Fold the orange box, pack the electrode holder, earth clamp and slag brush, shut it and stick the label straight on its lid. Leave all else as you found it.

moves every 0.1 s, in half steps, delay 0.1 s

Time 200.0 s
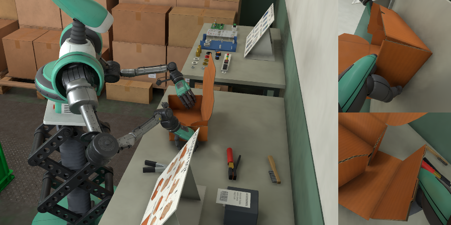C529 R520737611498599515599500513031t515524624i521570625m504570625r487571621l472573609e443689534 L527736702551584485502517599005t515468624i521449625m504448626r488446622l472444609e424705737

R504476508513484503500
R505468509515478504500i500499500
R509462512515470504500
R509456517514460505500
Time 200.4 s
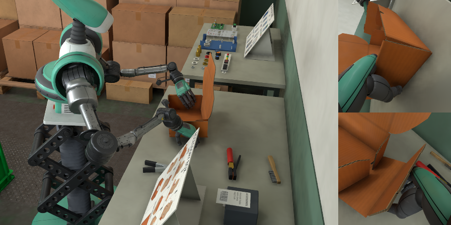C529 R521731613493597523596500528031t515524624i520569625m504570625r487571621l472573609e444684531 L527736702551584484502517598005t515468624i521448625m504448626r488446622l472445609e424705737

R510454526508452503500
R510458533503448500500i501502500
R507466543495446496500
R503472548489444494500i502507501
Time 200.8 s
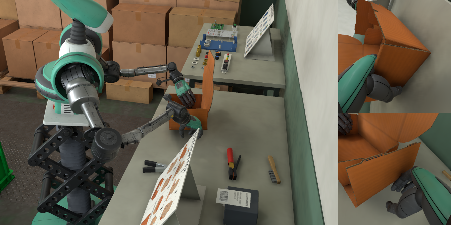C529 R523721617486597522582499558028t515524624i519563624m504570625r487571621l472573609e450683533 L527736703552584485501516599005t513469625i521450624m504449625r488448621l472446609e424705737

R504482554486442489500i502510502
R509484545485444486500i502506501 Li500506498
R507484543487444485500
R509478545488444483500i502502500
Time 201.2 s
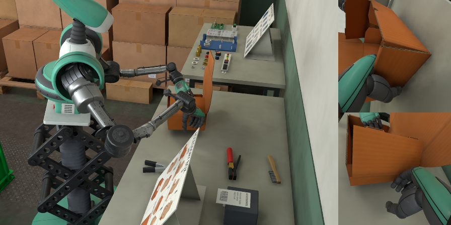C529 R524717626489599507553499585032t515524624i522572626m504570625r487571621l472573609e460685542 L527736703552584485501516599005t513469625i521450625m504449625r488448621l472446609e423706737

R509480547491446483500i501501500 Li499506497
R508486549493446482500i500499500
R506506548495446474500i499498500m500502501
R501526551494448468500m500507502
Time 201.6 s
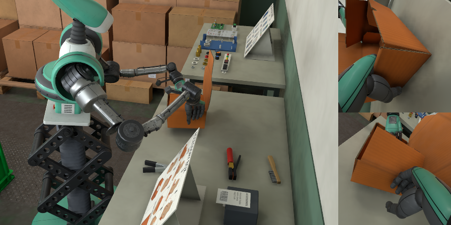C529 R526714633504600501518499598025t515524624i522569625m504559622r487571621l472573609e467685550 L527737703553584486501516599005t513471625i521451623m504450624r488448621l472446609e423705737

R498528542494464478500m500513504
Rm501518505
Ri500505500m501521505r500507501
Ri500506500m501524505r500509502
